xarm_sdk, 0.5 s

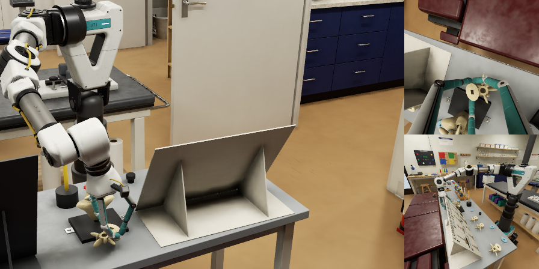R 719 -308 52, -3 25 -97, -36 -91 -22, 32, tips 0 -5 199, 6 5 200, -48 28 200. Base. Camera 1762 -908 849, -71 58 -40, 62 78 4
arm.set_servo_cartesian([719.5, -308.3, 52.0, -167.1, 6.5, -20.2])
arm.set_gripper_position(156)
arm.move_thumb(0.0, -5.1, 199.5)
arm.move_index(5.7, 4.7, 199.6)
arm.move_middle(-47.5, 27.6, 200.2)
base.move(0.0, 0.0, 0.0)

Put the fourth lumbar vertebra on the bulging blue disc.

arm.set_servo_cartesian([687.5, -347.0, 156.3, -167.3, 6.5, 2.0])
arm.set_gripper_position(84)
arm.move_thumb(0.0, -1.0, 197.9)
arm.move_index(1.2, 3.1, 197.8)
arm.move_middle(-37.9, 21.6, 199.7)
base.move(0.1, 0.0, 0.0)
